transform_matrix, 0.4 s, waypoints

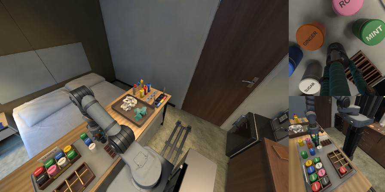R 541 1 76, 0 0 -100, -2 -100 0, 50. Base. Camera -8 101 910, 46 -61 -65, -79 -61 0
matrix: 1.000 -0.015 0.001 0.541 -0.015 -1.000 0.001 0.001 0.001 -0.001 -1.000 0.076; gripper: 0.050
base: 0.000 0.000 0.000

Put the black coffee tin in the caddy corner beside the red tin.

matrix: 1.000 -0.025 0.003 0.537 -0.025 -1.000 0.001 0.012 0.003 -0.001 -1.000 0.130; gripper: 0.040
